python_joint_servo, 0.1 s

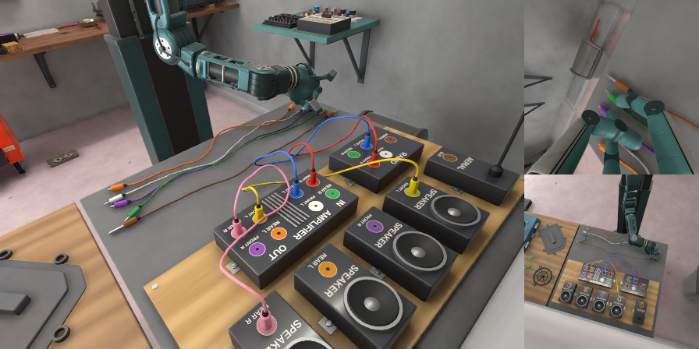R joints -20 -10 91 83 -66 85, 307 284 35, 3 64 -76, -4 -76 -64, 25, tips 0 30 106, 14 8 152, -14 8 152. Torso joints 747. Base. Camera 851 -366 436, -63 48 -61, 65 76 -8
arm.servo_j([-0.357, -0.166, 1.589, 1.448, -1.150, 1.486])
arm.gripper.move(0.025)
arm.move_thumb(0.000, 0.030, 0.106)
arm.move_index(0.014, 0.008, 0.152)
arm.move_middle(-0.014, 0.008, 0.152)
torso.move(0.747)
base.move(0.000, 0.000, 0.000)

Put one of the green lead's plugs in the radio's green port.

arm.servo_j([-0.392, -0.146, 1.518, 1.479, -1.109, 1.432])
arm.gripper.move(0.024)
arm.move_thumb(0.000, 0.029, 0.106)
